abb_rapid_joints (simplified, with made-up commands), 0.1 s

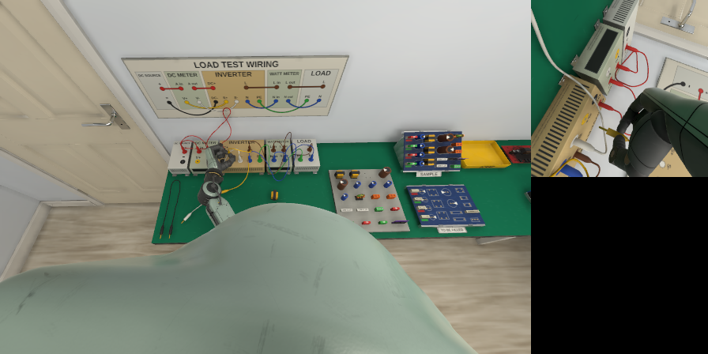R joints -49 -1 95 -60 -39 -15, 572 308 129, 87 -39 -31, 41 91 1, 0, tips 22 42 128, 25 65 131, 8 55 75, -14 52 67. Torso joints 722. Base. Head 15 61. Camera 93 17 884, 46 12 -88, 26 -97 0
MoveAbsJ [-48.7,-0.7,95.3,-60.3,-38.9,-15.1], v10, fine, tool0;
g_MoveTo 0.0;
Set_thumb [22.5,42.3,128.3];
Set_index [24.8,65.1,130.9];
Set_middle [8.4,54.6,75.0];
Set_ring [-13.6,52.3,67.1];
Set_torso [721.8];
Set_base [0.0,0.0,0.0];
Set_head [15.1,61.4];

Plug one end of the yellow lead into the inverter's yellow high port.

MoveAbsJ [-49.2,-1.8,94.1,-63.2,-38.3,-11.4], v150, fine, tool0;
Set_thumb [23.5,51.8,123.4];
Set_index [26.9,55.3,124.1];
Set_middle [8.4,54.1,74.4];
Set_ring [-13.6,52.3,67.2];
Set_head [15.2,61.4];
